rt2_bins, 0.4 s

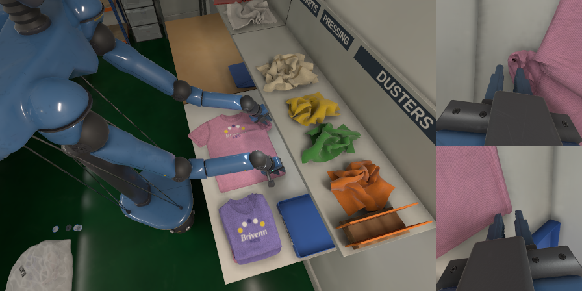R 733 -255 53, 62 0 -79, 79 1 62, 22. L 773 50 53, 62 1 -79, -78 -9 -61, 22. Base. Camera 380 -609 1002, 8 51 -86, 98 -21 -3

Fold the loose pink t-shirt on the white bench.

0 94 127 159 128 146 128 196 93 143 167 131 137 122 197 128 128 128
